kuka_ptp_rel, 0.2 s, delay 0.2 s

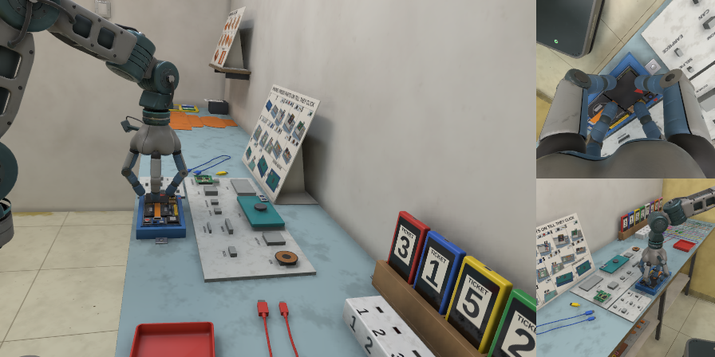R joints 58 -77 13 107 0 60 40, 490 -26 57, 0 0 -100, 93 -36 0, 45, tips 0 -32 157, 32 0 157, 0 32 157, -32 0 157. Torso joints 431. Camera 178 -834 389, 60 74 -31, 80 -60 11

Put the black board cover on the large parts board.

PTP_REL {A1 -0.01, A2 0.01, A3 0.18, A4 0.12, A5 0.00, A6 -0.28, A7 -0.01}
